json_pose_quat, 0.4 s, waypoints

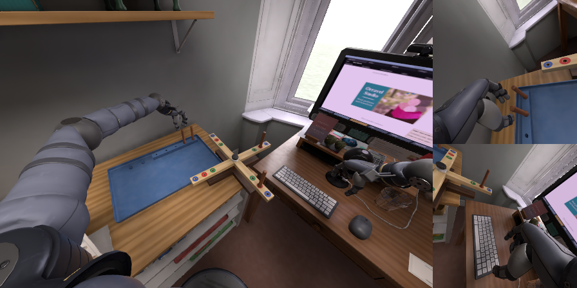R 538 -322 183, 0 0 -100, 95 30 0, 42, tips 15 8 124, 15 86 125, 7 44 74, -10 40 66, -22 39 59. L 713 416 157, 0 0 -100, -99 16 0, 32, tips 15 -23 125, 24 -70 126, 6 -70 126, -10 -40 66, -21 -39 59. Base. Head 17 43. Camera 129 25 641, 70 22 -68, 30 -96 0
{"right": {"position": [0.538, -0.322, 0.183], "rotation": [0.002, 0.593, 0.805, -0.001], "gripper": 0.042, "thumb": [0.015, 0.008, 0.124], "index": [0.015, 0.086, 0.125], "middle": [0.007, 0.044, 0.074], "ring": [-0.010, 0.040, 0.066], "little": [-0.022, 0.039, 0.059]}, "left": {"position": [0.713, 0.416, 0.157], "rotation": [0.003, -0.649, 0.761, 0.000], "gripper": 0.032, "thumb": [0.015, -0.023, 0.125], "index": [0.024, -0.070, 0.126], "middle": [0.006, -0.070, 0.126], "ring": [-0.010, -0.040, 0.066], "little": [-0.021, -0.039, 0.059]}, "base": [0.000, 0.000, 0.000], "head": [0.300, 0.747]}

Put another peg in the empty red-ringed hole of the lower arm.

{"right": {"index": [0.016, 0.086, 0.125], "middle": [0.006, 0.044, 0.074], "little": [-0.021, 0.039, 0.059]}, "left": {"position": [0.714, 0.414, 0.098], "thumb": [0.015, -0.022, 0.125], "middle": [0.006, -0.071, 0.126]}, "head": [0.302, 0.747]}
